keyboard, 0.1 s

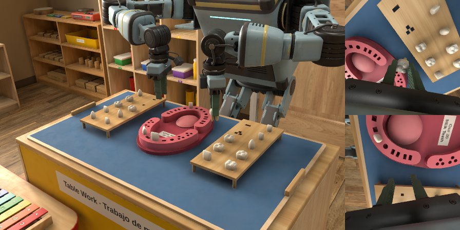R -62 475 1180, 1 100 0, -37 0 -93, 38. L 109 456 978, 1 100 0, 4 0 -100, 26. Base. Camera 586, -2 43 90, 100 5 0

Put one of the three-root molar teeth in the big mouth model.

R> a20 f2 e3 L> a15 q7 x8
